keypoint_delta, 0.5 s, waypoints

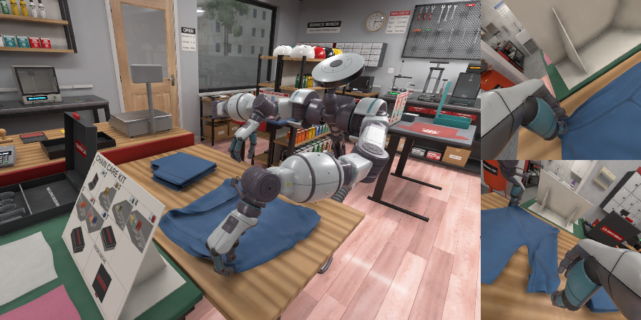R 36 427 1039, 0 100 -1, -81 -1 -58, 43, tips 21 26 153, 30 89 154, 6 89 154. L -16 535 507, 6 100 6, 70 -9 71, 0, tips 22 -45 154, 32 -63 155, 5 -58 154. Base. Camera 572, 2 39 92, 100 -5 0

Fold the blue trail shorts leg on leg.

R504508492505500479495500521t500501500i500500500m500500500 L500500500499500499499500499t503468487i497520491m502507496 B500500500
